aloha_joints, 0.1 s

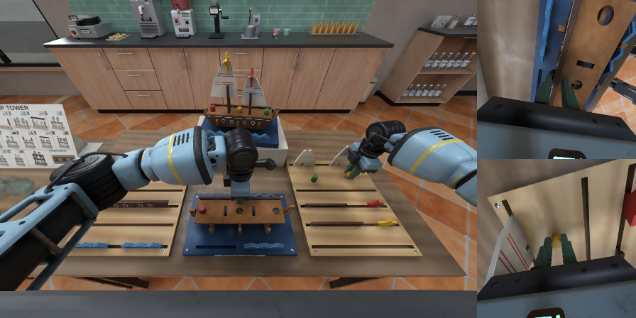R joints 92 49 -76 62 -100 80 -78, 582 -448 26, 0 1 -100, -100 0 0, 19. L joints 95 12 -82 95 73 -96 -9, 444 -4 84, -1 0 -100, -100 0 1, 20. Torso joints 435. Base. Head 0 47. Camera 178 0 546, 68 0 -73, 0 -100 0
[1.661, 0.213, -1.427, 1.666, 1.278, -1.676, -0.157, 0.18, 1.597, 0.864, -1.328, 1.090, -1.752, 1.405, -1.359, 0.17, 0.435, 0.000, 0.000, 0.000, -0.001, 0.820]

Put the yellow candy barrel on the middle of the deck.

[1.662, 0.213, -1.427, 1.665, 1.278, -1.676, -0.158, 0.18, 1.598, 0.864, -1.328, 1.091, -1.752, 1.406, -1.358, 0.00, 0.435, 0.000, 0.000, 0.000, -0.002, 0.820]
